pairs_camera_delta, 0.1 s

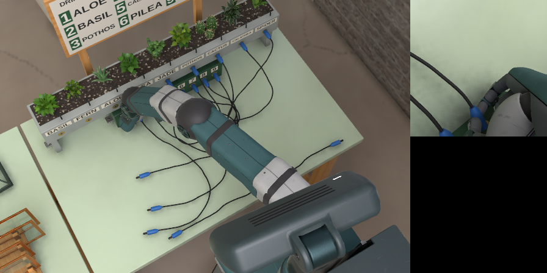R -214 -66 1855, 26 -23 94, -67 66 34, 2, tips 19 34 106, 19 57 108, 7 45 63. Base. Camera 1684, -1 -42 -91

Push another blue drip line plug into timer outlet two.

position x=+0 y=+0 z=-1 grip=+1 thumb thumb_x=+0 thumb_y=-2 thumb_z=+0 index index_x=+0 index_y=+2 index_z=+0 middle middle_x=+0 middle_y=+0 middle_z=+0
